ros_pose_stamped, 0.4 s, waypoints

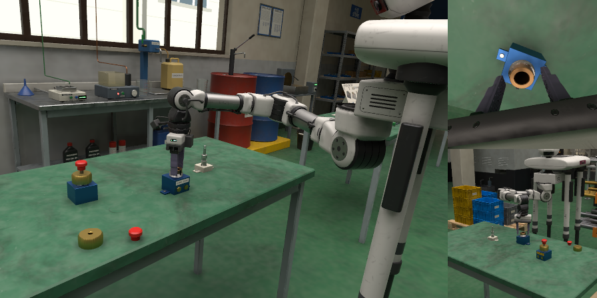R 742 125 76, 1 0 -100, 48 -88 0, 60. Base. Camera 42 879 446, 55 -79 -28, -81 -59 8
pose: {position: {x: 0.7417, y: 0.1249, z: 0.0756}, orientation: {x: -0.970, y: -0.245, z: -0.005, w: 0.001}}
gripper: {position: 0.0595}
base: {forward: 0.0000, left: 0.0000, turn_left: 0.000}

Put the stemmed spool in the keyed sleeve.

pose: {position: {x: 0.7422, y: 0.1228, z: 0.0998}, orientation: {x: -0.970, y: -0.245, z: -0.004, w: 0.001}}
gripper: {position: 0.0355}
base: {forward: -0.0001, left: -0.0002, turn_left: 0.000}
